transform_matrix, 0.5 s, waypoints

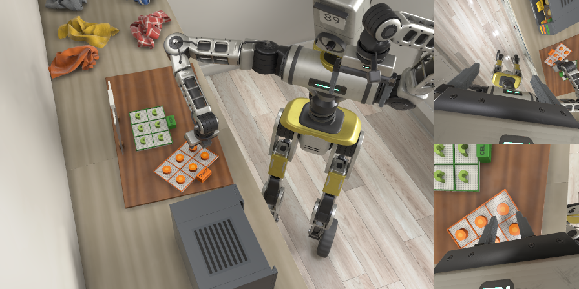R 255 -391 69, -25 -31 -92, -79 61 1, 40. L 330 88 565, 0 0 -100, 0 -100 0, 110. Base. Camera 1175 70 1330, -58 -24 -78, -38 93 0
right matrix: -0.560 -0.789 -0.251 0.255 -0.724 0.614 -0.314 -0.391 0.402 0.006 -0.916 0.069; gripper: 0.040
left matrix: 1.000 0.000 -0.001 0.330 0.000 -1.000 -0.001 0.088 -0.001 0.001 -1.000 0.565; gripper: 0.110
base: 0.000 0.000 0.000

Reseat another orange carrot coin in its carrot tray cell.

right matrix: -0.562 -0.789 -0.248 0.245 -0.721 0.614 -0.321 -0.417 0.406 -0.002 -0.914 0.058
left matrix: 1.000 0.000 0.000 0.330 0.000 -1.000 0.000 0.088 0.000 0.000 -1.000 0.565
